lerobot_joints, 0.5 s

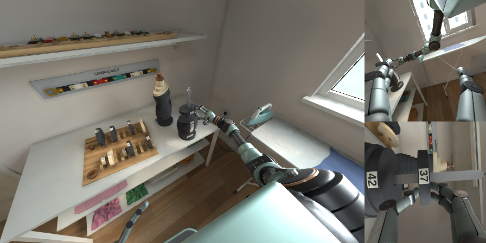R joints 18 33 61 131 -43 -101, 687 -407 264, 89 45 2, -2 -2 100, 16, tips 0 -17 145, 12 15 146, -12 15 146. L joints -50 6 138 -82 77 154, 196 17 308, 15 -99 5, -90 -16 -40, 126, tips 0 75 145, 12 -74 147, -12 -74 147. Torso joints 797. Base. Head -26 43. Camera 127 -37 784, 66 -32 -68, -44 -90 0
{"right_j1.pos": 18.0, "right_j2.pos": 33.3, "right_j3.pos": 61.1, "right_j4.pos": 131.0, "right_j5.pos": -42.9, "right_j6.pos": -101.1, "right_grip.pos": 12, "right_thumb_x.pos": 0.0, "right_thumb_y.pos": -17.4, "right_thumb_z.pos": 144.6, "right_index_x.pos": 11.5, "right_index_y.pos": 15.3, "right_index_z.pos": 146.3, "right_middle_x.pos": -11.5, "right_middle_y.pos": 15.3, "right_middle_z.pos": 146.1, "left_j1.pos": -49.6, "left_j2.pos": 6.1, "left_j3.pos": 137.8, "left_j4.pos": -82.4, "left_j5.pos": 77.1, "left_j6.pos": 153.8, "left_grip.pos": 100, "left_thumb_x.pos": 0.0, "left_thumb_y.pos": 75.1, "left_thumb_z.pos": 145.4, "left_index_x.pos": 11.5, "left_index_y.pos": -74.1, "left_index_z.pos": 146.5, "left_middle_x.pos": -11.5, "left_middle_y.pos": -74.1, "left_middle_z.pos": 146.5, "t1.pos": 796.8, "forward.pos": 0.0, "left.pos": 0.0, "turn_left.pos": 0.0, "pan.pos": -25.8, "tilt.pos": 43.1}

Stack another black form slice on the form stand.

{"right_j1.pos": 19.7, "right_j2.pos": 31.0, "right_j3.pos": 53.9, "right_j4.pos": 133.1, "right_j5.pos": -46.4, "right_j6.pos": -107.6, "right_grip.pos": 1, "right_thumb_x.pos": 0.0, "right_thumb_y.pos": 9.4, "right_thumb_z.pos": 130.5, "right_index_x.pos": 11.5, "right_index_y.pos": -7.5, "right_index_z.pos": 135.5, "right_middle_x.pos": -11.5, "right_middle_y.pos": -6.6, "right_middle_z.pos": 136.2, "left_j1.pos": -49.7, "left_j2.pos": 6.1, "left_j3.pos": 137.8, "left_j4.pos": -82.3, "left_j5.pos": 77.1, "left_j6.pos": 153.7, "left_grip.pos": 100, "left_thumb_x.pos": 0.0, "left_thumb_y.pos": 75.1, "left_thumb_z.pos": 145.4, "left_index_x.pos": 11.5, "left_index_y.pos": -74.1, "left_index_z.pos": 146.5, "left_middle_x.pos": -11.5, "left_middle_y.pos": -74.1, "left_middle_z.pos": 146.5, "t1.pos": 796.9, "forward.pos": -0.1, "left.pos": 0.0, "turn_left.pos": 0.0, "pan.pos": -25.8, "tilt.pos": 43.1}
